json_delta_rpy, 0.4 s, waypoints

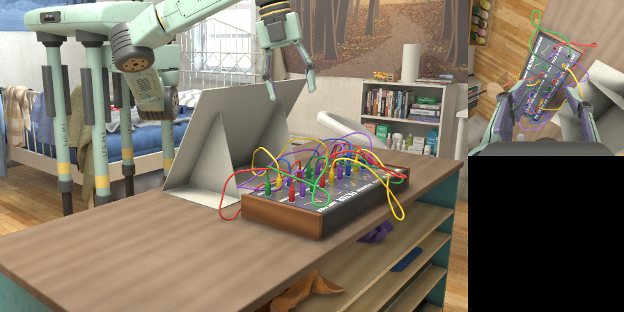R 794 -112 269, 22 10 -97, -87 -44 -24, 70. Base. Camera 1338 -927 368, -64 73 -24, 76 65 0

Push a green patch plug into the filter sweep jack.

{"arm": {"position": {"x": -16.2, "y": 0.6, "z": 6.9}, "rotation": {"roll": 0.0, "pitch": -1.5, "yaw": 7.8}, "grip": 1.00}, "base": {"forward": 0.0, "left": -0.1, "turn_left": 0.0}}
